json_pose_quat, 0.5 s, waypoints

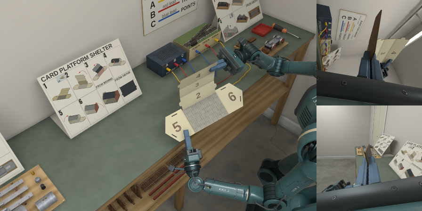R 505 42 1175, 50 86 3, 82 -49 29, 1. L 530 203 940, 53 -66 54, -36 40 84, 1. Base. Camera 245 936 1894, 34 -61 -71, -88 -47 -2
{"right": {"position": [0.505, 0.042, 1.175], "rotation": [0.264, -0.545, -0.431, -0.669], "gripper": 0.001}, "left": {"position": [0.530, 0.203, 0.940], "rotation": [0.821, 0.457, 0.152, 0.305], "gripper": 0.001}, "base": [0.000, 0.000, 0.000]}

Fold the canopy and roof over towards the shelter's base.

{"right": {"position": [0.474, 0.078, 1.140], "rotation": [0.115, -0.423, -0.614, -0.656], "gripper": 0.003}, "left": {"position": [0.538, 0.196, 0.933], "rotation": [0.789, 0.515, 0.235, 0.238], "gripper": 0.003}}
